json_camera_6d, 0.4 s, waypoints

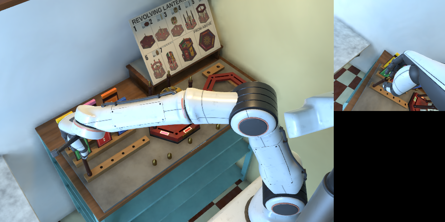R -292 131 1125, 3 66 75, -63 -57 52, 28, tips 21 42 176, 34 91 178, 9 91 178, -14 57 94, -30 55 85. Base. Camera 1129, -2 -66 -75
{"arm": {"position": [-0.292, 0.131, 1.125], "rotation": [-0.774, 0.491, -0.399, -0.632, -0.573, 0.522], "gripper": 0.028, "thumb": [0.021, 0.042, 0.176], "index": [0.034, 0.091, 0.178], "middle": [0.009, 0.091, 0.178], "ring": [-0.014, 0.057, 0.094], "little": [-0.030, 0.055, 0.085]}, "base": [0.000, 0.000, 0.000]}

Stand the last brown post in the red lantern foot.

{"arm": {"position": [-0.291, 0.142, 1.139], "rotation": [-0.775, 0.489, -0.400, -0.631, -0.573, 0.523], "gripper": 0.028, "thumb": [0.022, 0.042, 0.176], "index": [0.034, 0.092, 0.178], "middle": [0.009, 0.092, 0.178], "ring": [-0.014, 0.057, 0.093], "little": [-0.030, 0.055, 0.084]}, "base": [0.000, 0.000, 0.000]}
